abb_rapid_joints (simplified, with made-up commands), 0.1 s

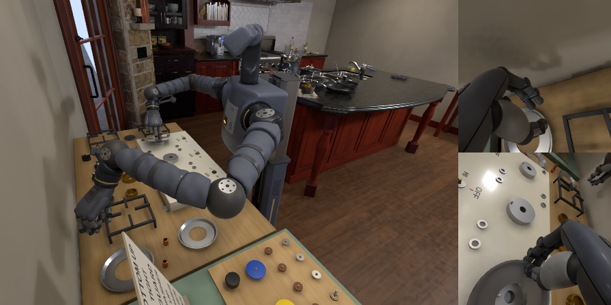R joints 66 76 -70 118 114 -63 -53, 403 -237 103, 0 5 -100, 6 100 5, 0, tips 16 40 124, 23 52 126, 6 53 125, -10 43 56, -22 41 51. L joints 74 50 -70 95 53 -90 71, 602 296 112, -13 -7 -99, -86 -50 15, 21, tips 15 -29 124, 24 -65 126, 7 -65 125, -10 -40 66, -21 -39 60. Torso joints 673. Base. Camera 438 860 645, -31 -81 -50, -94 32 5
T_ROB_R: MoveAbsJ [66.0,75.6,-70.4,117.7,113.8,-62.8,-53.1], v10, fine, tool0;
T_ROB_R: g_MoveTo 0.0;
T_ROB_R: Set_thumb [15.6,40.0,123.6];
T_ROB_R: Set_index [23.3,51.8,125.6];
T_ROB_R: Set_middle [6.0,53.4,124.8];
T_ROB_R: Set_ring [-9.9,42.9,55.5];
T_ROB_R: Set_little [-21.8,41.4,50.8];
T_ROB_L: MoveAbsJ [74.4,49.7,-70.2,94.8,53.4,-89.5,70.7], v10, fine, tool0;
T_ROB_L: g_MoveTo 21.0;
T_ROB_L: Set_thumb [15.2,-28.9,124.2];
T_ROB_L: Set_index [23.6,-64.9,125.7];
T_ROB_L: Set_middle [6.7,-64.9,125.2];
T_ROB_L: Set_ring [-9.9,-40.0,66.0];
T_ROB_L: Set_little [-21.0,-39.0,59.8];
Set_torso [672.6];
Set_base [0.0,0.0,0.0];

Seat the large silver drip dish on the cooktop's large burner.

T_ROB_R: MoveAbsJ [66.0,75.5,-70.4,117.7,113.8,-62.8,-53.1], v10, fine, tool0;
T_ROB_R: Set_thumb [18.8,55.6,117.3];
T_ROB_R: Set_index [21.9,43.2,122.2];
T_ROB_R: Set_middle [5.9,48.5,122.9];
T_ROB_R: Set_ring [-10.2,42.4,56.0];
T_ROB_R: Set_little [-21.1,40.6,51.7];
T_ROB_L: MoveAbsJ [71.0,53.7,-69.4,91.8,53.3,-85.7,69.5], v400, fine, tool0;
T_ROB_L: g_MoveTo 21.5;
T_ROB_L: Set_thumb [15.2,-28.5,124.3];
T_ROB_L: Set_index [23.3,-65.1,125.6];
T_ROB_L: Set_middle [6.8,-65.2,125.3];
T_ROB_L: Set_ring [-9.7,-40.1,66.2];
T_ROB_L: Set_little [-20.7,-39.0,59.9];
Set_base [0.1,0.0,0.0];
